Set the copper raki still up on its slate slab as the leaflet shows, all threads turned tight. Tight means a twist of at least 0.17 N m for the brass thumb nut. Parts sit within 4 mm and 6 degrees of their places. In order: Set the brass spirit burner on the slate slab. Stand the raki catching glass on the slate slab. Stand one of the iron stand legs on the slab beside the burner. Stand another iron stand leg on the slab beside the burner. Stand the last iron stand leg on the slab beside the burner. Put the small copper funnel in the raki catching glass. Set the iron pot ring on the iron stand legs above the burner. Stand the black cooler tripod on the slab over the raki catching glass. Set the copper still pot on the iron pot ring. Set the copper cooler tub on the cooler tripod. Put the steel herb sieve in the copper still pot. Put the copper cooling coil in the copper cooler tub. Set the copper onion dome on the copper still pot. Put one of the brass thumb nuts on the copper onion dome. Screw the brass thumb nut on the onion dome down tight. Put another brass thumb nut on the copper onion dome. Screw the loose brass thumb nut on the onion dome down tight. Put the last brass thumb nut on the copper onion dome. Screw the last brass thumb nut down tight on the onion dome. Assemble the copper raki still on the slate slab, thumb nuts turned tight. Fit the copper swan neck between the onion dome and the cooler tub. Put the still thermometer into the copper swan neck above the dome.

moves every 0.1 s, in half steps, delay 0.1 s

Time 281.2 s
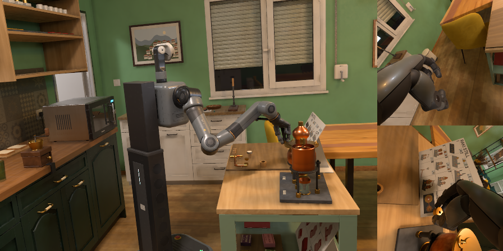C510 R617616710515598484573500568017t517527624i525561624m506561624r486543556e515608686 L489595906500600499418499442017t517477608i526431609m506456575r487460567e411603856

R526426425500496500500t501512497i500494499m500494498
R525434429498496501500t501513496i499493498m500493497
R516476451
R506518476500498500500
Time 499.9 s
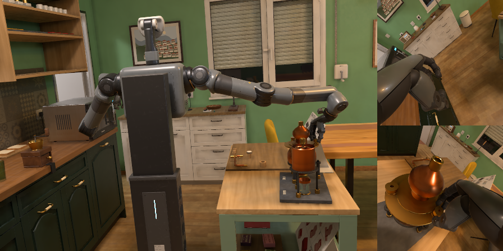C510 R645608671486599497476500597027t516525623i525569625m506569625r487540566e576543644 L384568797500600499477499403017t517477608i526431609m506456575r487460567e359575707

hold
R501500502500502500500t501502501i500497500m500497500
R501500504499508503500t501504501i500495500m500495500
R502498499499520504500t500505500
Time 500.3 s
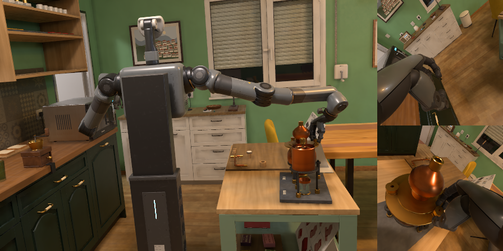C510 R645608671486599497477500597025t517525624i525567625m506567625r487540567e576543643 L384568797500600499477499403017t517477608i526431609m506456575r487460567e359575707

R501498497500536506500t501510497i500494498m500495498r500500499
R501496496500558513500t500503500i500499500m500499500r500500501
R500496494502578516500t500502500r500500501e456516416
R502496493504588516500t501501500
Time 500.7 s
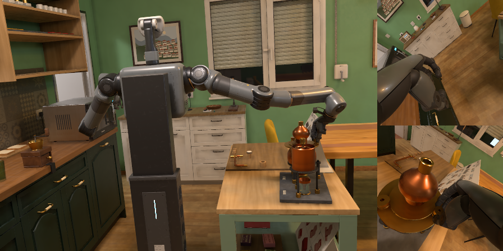C510 R646608671478598502511500599019t516529624i525565625m506564625r487540567e572546635 L384568797500600499477499403017t517477608i526431609m506456575r487460567e359575707

R500498494505590515500t501507498i500496499m500496499r500500498
R499498496510590516500t502510497i500494498m500494497r500500497
R497498497513590512500t501506498i500495498m500496498
R496502495514590510500t501504499i500497499m500497499r500500497e433500433
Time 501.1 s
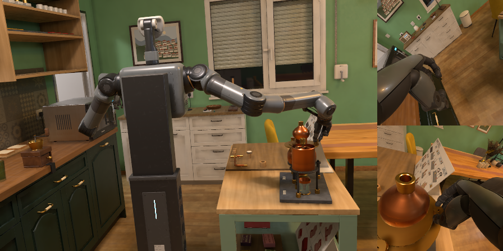C510 R645608670475594523570501572018t516530623i525565625m506564624r487540565e560549618 L384568797500600499477499403017t517477608i526431609m506456575r487460567e359575707

R497506492515582507500t501503499m500498499r500500497e440508452
R498504494510552505500t501507498i500496499m500497499r500500497e459516477
Rt501509498i500495499m500496499r500500497
Rt500510497i499493498m500495498r500500497
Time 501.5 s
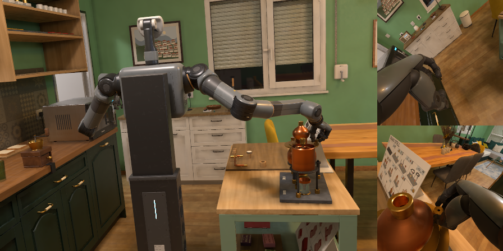C510 R645608670486591540595501532018t517530623i525565625m506564624r487540562e548551608 L383568797500600499477499403017t517477608i526431609m506456575r487460567e359575707

hold
Rt500508498i500496499m500497499
R502502499500498500500t500503500i500499500m500499500r500500501
R503502501500494500500t500499500i500501500m500501500
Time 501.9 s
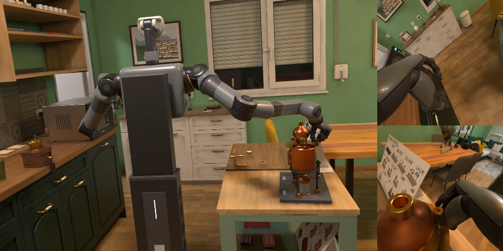C510 R645608670486591540595501532018t517530623i525564625m506563624r487540559e548551608 L384568797500600499477499403017t517477608i526431609m506456575r487460567e359575707

R503502503497478499500t500499500i500502500m500502500
R504500505492460496500t500498500i500502500m500503500
R503498508489438493500t500498500i500503500m500503500
R503494509488420490500t500498500
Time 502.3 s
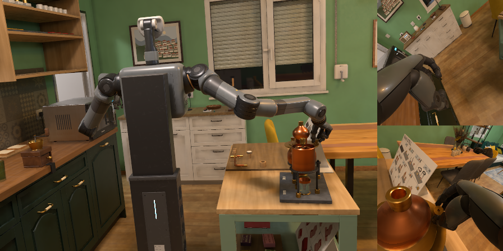C510 R645609670480592532586501552022t517527623i525566625m506565624r487540560e551550610 L384568797500600499477499403017t517477608i526431609m506456575r487460567e359575707

R503494508489412487500
R501496504490412484500
R499496503492412484500
R498494501494412483500
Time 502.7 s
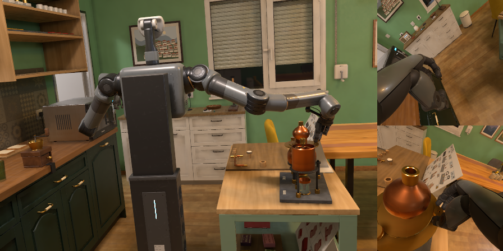C510 R646608671475596510538500592026t517526623i525568625m506567624r487540560e564548623 L384568797500600499477499403017t517477608i526431609m506456575r487460567e359575707

R498500501498412482500m500501501r500500502
R496506501500418483500r500500504
R496506501500448489500r500500505
R498502501499480496500m500501500r500500504
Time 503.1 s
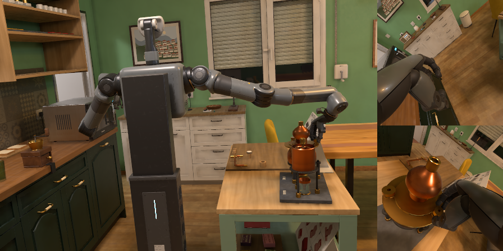C510 R645608671484599498483499599026t517526623i525568625m506568625r487540562e575544641 L384568797500600499477499403017t517477608i526431609m506456575r487460567e359575707

hold
hold
hold
Rr500500501
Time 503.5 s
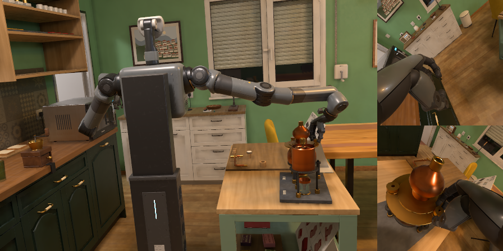C510 R645608671486599497475500597027t517525623i525568625m506569625r487540566e576543644 L384568796500600499477499403017t517477608i526431609m506456575r487460567e359575707

R501500502500502500500t500504500i500495500m500495500
R500500500500504500500t501510498i500494499m500495499r500500499
R499500498499514503500t500501500i500498500m500498500r500500501
R501498497498528507500t501506499i500497499m500497499r500500499
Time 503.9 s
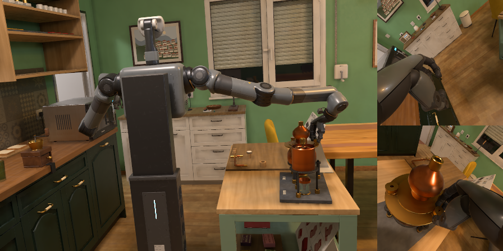C510 R645608671486599497477500597020t517528623i525565625m506565624r487540566e576543644 L384568797500600499477499403017t517477608i526431609m506456575r487460567e359575707

R501496497499548509500t502516495i499492497m500493497r500500498
R501496496500570513500t503526491i499486496m500488495r500500497e462514418
R500496494504584516500r500500497
R500498494506588517500t504523492i499487496r500500497
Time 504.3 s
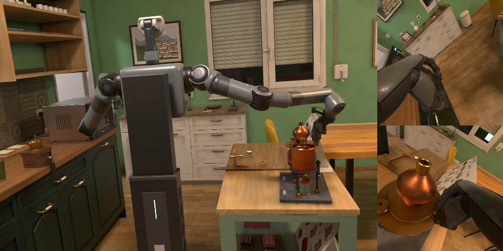C510 R645608670477597504518501598016t516531623i525564624m506563623r487540564e571546632 L384568797500600499477499403017t517477608i526431609m506456575r487460567e359575707

R501496496508590516500t504520493i499488496m500491497r500500497
R497494499510590516500t504516495i499490497m500493498r500500497e436506423
R497498499513590512500t504513496i499492497m500494498r500500497
R498502494516590509500t503510497i499494498m500496498e433512444
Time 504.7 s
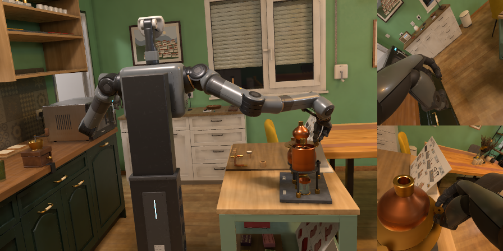C510 R645608670476594525575501566016t515531623i525564625m506563624r487540561e558549616 L384568797500600499477499403017t517477608i526431609m506456575r487460567e359575707

R498502494515570505500t503508498i500495498m500497499r500501497e444528469
R499502496508534504500t502507499m500498500
R500502500t502510497i499493498m500497499
Rt502512497i499492498m500495499r500501499
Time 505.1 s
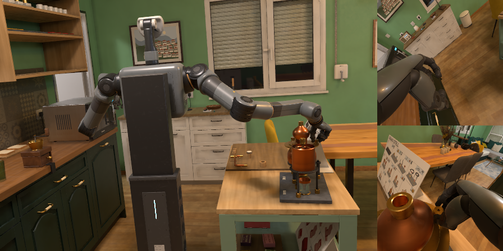C510 R645608670486591540595500532018t517530623i525565624m506563623r487541558e547552608 L383568797500600499477499403017t517477608i526431609m506456575r487460567e359575707

Rm500496499
R500500500t501506499i500496499m500498500
R503500503500498500500t500499500i500500499m500501500r500499500
R504500505497486499500t500499500i500501500
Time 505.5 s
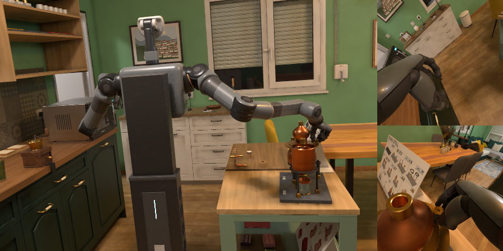C510 R645609670486591540595501532018t517529623i525564625m506563623r487542557e547552608 L384568797500600499477499403017t517477608i526431609m506456575r487460567e359575707

R502500506495468498500t500499500i500502500m500502500
R503498508492448495500t500499500i500503500m500503500
R503496508488428491500
R503494508488416490500t500499500
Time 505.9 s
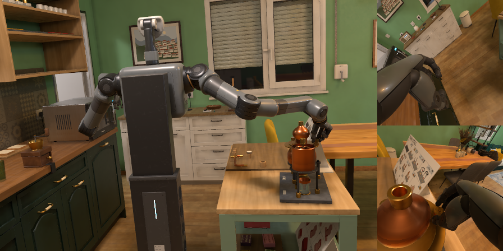C510 R645609671480592533585501552022t517527624i525566624m506565623r487541557e552551611 L384568797500600499477499403017t517477608i526431609m506456575r487460567e359575707

R502496506489412487500
R501498504492412484500
R500494500494412483500
R497496499496412482500t500501499
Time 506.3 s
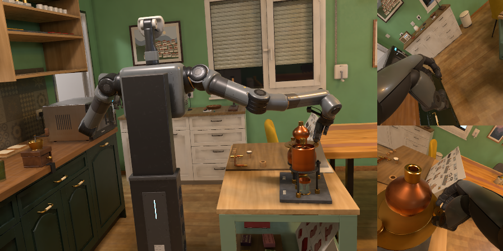C510 R646608671476597508530500595025t517525624i525568624m506566623r487541557e566548625 L384568797500600499477499403017t517477608i526431609m506456575r487460567e359575707

R496504501498412482500r500500501
R494506502500430487500t500499500m500501501r500499505
R498502501500466494500m500502501r500500507
Ri500501501r500499506
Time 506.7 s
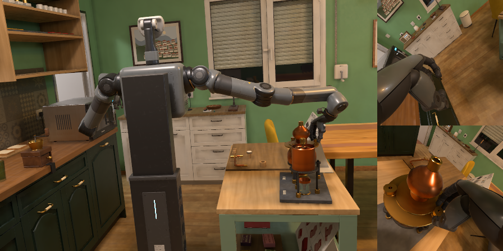C510 R645608671486599497476499597025t517525623i525568624m506567624r487540560e576543643 L384568797500600499477499403017t517477608i526431609m506456575r487460567e359575707

Rr500500503
Rr500500502
Rr500500502
Rt500503500i500496499m500498500r500500503
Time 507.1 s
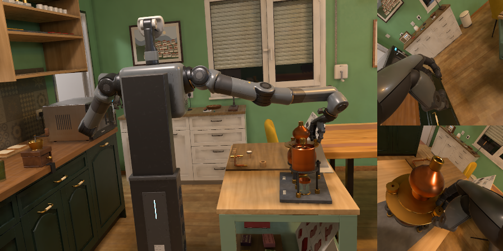C510 R645608671486599497475500597027t517524623i525569625m506568624r487540564e576543644 L384568796500600499477499403017t517477608i526431609m506456575r487460567e359575707

R501500502500502500500t500504499m500499500r500500502
R500500500499508503500t501517496i499490498m500493498r500500499
R499498496499520504500t500503500i500498500m500497500r500500501
R499496496498536507500t501512497i500495499m500495498r500500499
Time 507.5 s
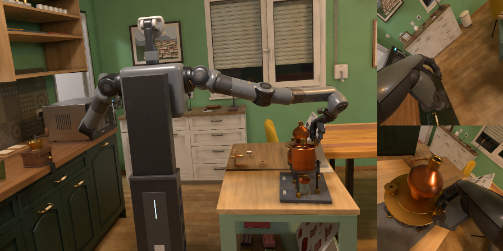C510 R645608671485599497480500598018t516529623i525564624m506564623r487540566e576543644 L384568797500600499477499403017t517477608i526431609m506456575r487460567e359575707

R501496497500558511500t504525491i499488496m500490496r500500497
R501496496501578515500t505532486i499484494m500486493r500500497e454518415
R500496494504588518500t504527489i499486495m500489495r500500497
R500496494508590516500t504524491i499485495m500489496r500500497
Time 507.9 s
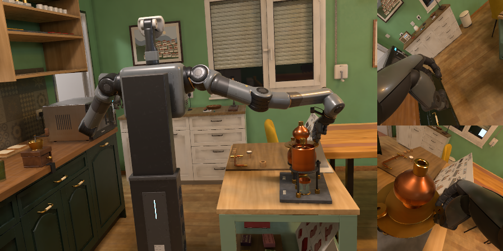C510 R645608670476597506526501596015t516532622i525564624m506563623r487540564e569547630 L384568797500600499477499403017t517477608i526431609m506456575r487460567e359575707

R497496497510590516500t504520493i499487496m500490497
R496494499511590513500t504517495i499490497m500492498r500500497e435504426
R497500497515590512500t503513496i499492497m500494498r500500497
R496504495516584509500t503509498i500494498m500496499e438512452
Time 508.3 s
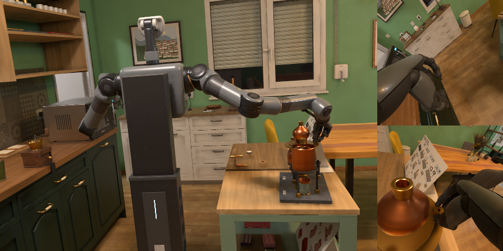C510 R645608670478593528580501559016t516531623i525564625m506563624r487540560e556549614 L384568797500600499477499403017t517477608i526431609m506456575r487460567e359575707

R496502495510552505500t502507499i500496499m500498500r500501498
Rt501506499m500499500r500501498
Rt501507498i499494498m500498499
Rt501504499i500496499m500499500r500501499
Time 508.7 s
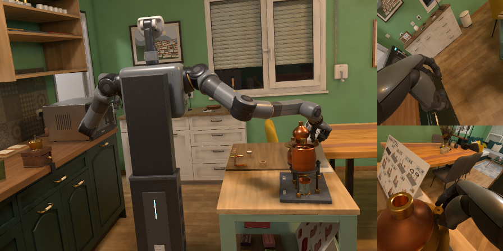C510 R645609670486591540595501532018t517530623i525565625m506563624r487541557e547551607 L384568797500600499477499403017t517477608i526431609m506456575r487460567e359575707

R500502500t501503499i500498499r500501500
R501502502t500501500i500499500
R503502503500494500500t500500501i500501500m500501500r500499501
R504500505497478499500t500499500i500502500r500499500
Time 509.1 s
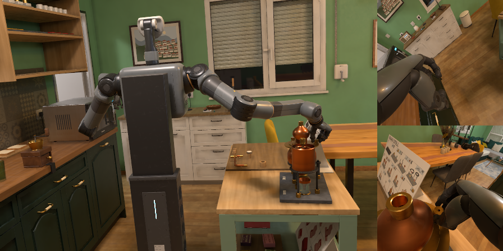C510 R645609670486591540595501533019t517528624i525565625m506563624r487542557e548551608 L384568797500600499477499403017t517477608i526431609m506456575r487460567e359575707

R502498506492460496500t500499500i500503500m500503500
R503496508489438493500t500498499i500503500m500503500
R503494508488420490500m500503500
R502496506489412487500t500498500m500501500
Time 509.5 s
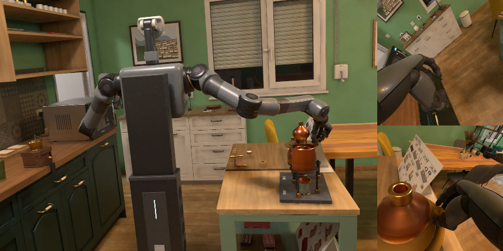C510 R645609671478593530582501557024t517527624i525567625m506566624r487541557e554550612 L384568797500600499477499403017t517477608i526431609m506456575r487460567e359575707

R501498504490412484500t500499500i500501500
R501496502492412484500
R500494500494412483500r500500503
R498500501498412482500m500501500r500499505
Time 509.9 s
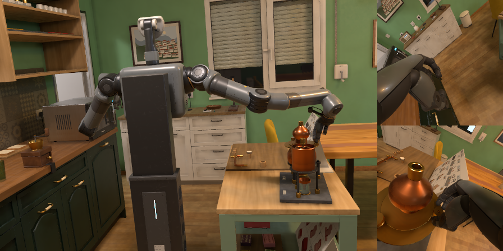C510 R646608671477597506522500597027t517525623i526569625m506567624r487541557e567547627 L384568797500600499477499403017t517477608i526431609m506456575r487460567e359575707

R496506501500418483500r500499506
R496504501500448489500m500501501r500500506
R498502501m500501501
Rr500500503
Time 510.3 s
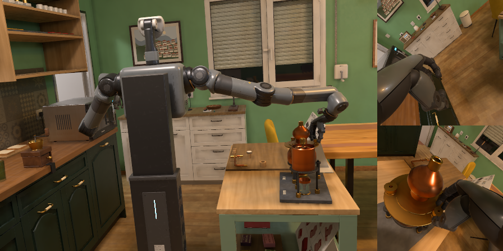C510 R645608671486599497475499597027t517525623i526569625m506568624r487540564e576543644 L384568797500600499477499403017t517477608i526431609m506456575r487460567e359575707

hold
hold
hold
R501500502498502501500t500505500i500495500m500495500
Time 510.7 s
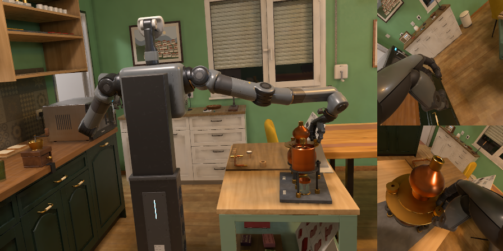C510 R645608671486599497476500597027t517525623i526569625m506568625r487540566e576543644 L384568796500600499477499403017t517477608i526431609m506456575r487460567e359575707

R500498500498508501500
R501498497499520504500t500501500i500499500m500499500
R501498496500536506500t501509498i500497499m500497498r500500499
R501496496500560511500t502517495i499493498m500493497r500500497
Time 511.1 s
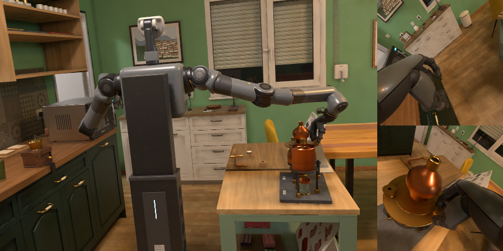C510 R646608671483599498486500599022t516527624i525566625m506565625r487540566e575544642 L384568797500600499477499403017t517477608i526431609m506456575r487460566e359575707

R500496494502578516500t502522493i499491497m500491496e454516415
R501496496504586518500t503522492i499490496m500491496r500500497
R499498496508590516500i499488496m500490496r500500497
R497496499509590514500t504520494
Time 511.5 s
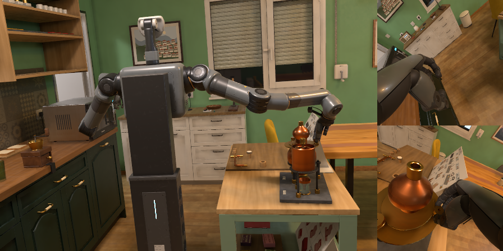C510 R645608670474596511542501591016t515531623i525565624m506563623r487540563e566547626 L384568797500600499477499403017t517477608i526431609m506456575r487460567e359575707

R496494499511590513500t504519494i499489497m500491497r500500497e435502426
R497500497515590512500t504518494r500500497
R496504495516584509500t504516495i499492498m500493498e435522458
R497502497512552504500t503514496i499493498m500495499r500501498
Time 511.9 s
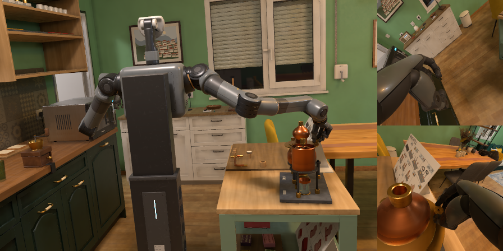C510 R645609670481592534589501546016t516531623i525565624m506562623r487540559e552549610 L384568797500600499477499403017t517477608i526431609m506456575r487460567e359575707

R500502500504520501500t502511497i499494498m500497499
Rt502509497i500494498r500501499
R500502500t502508498m500498500r500501499
R500500500t502506499i500497499
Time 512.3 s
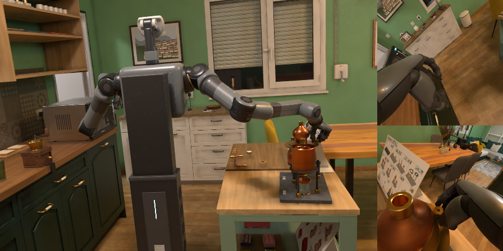C510 R645609670487591540595500531017t516530623i525565624m506562623r487541558e547552608 L384568797500600499477499403017t517477608i526431609m506456575r487460567e359575707

R503500501501498502500t500503500i500499500m500499500
R503500503500492500500t499500500i500501500m500500499r500499501
R504500505496478499500t500499500m500502500
R503500508492460496500i500502500m500503500
